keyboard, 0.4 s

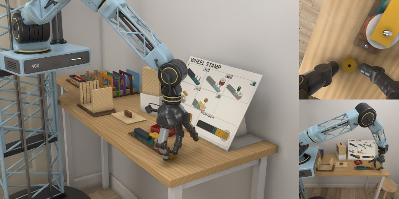R 73 578 1249, -1 100 1, 56 0 83, 34, tips 0 -30 176, 30 123 158, 0 27 178, -30 124 157. Base. Camera 609, 0 30 95, 100 0 0

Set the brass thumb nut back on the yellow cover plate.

> f6 x24 thumb 0 4 0 middle 0 -4 0
